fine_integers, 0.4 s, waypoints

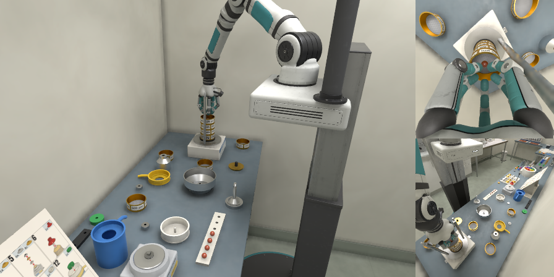R 522 -336 244, 0 0 -100, 99 15 0, 26, tips 0 -21 146, 20 -6 147, 12 17 147, -13 17 147, -20 -7 146. Base. Camera -40 1046 749, 34 -85 -41, -92 -38 1
52182,-33616,24423,20466,23812,58,2589,0,-2085,14627,2031,-623,14673,1204,1689,14675,-1262,1709,14666,-2008,-659,14624,0,0,0

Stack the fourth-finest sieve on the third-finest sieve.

49499,-34034,24386,20467,23812,59,4364,0,-3189,14627,2983,-958,14670,1840,2534,14672,-1851,2559,14662,-3012,-1017,14621,1,-7,1
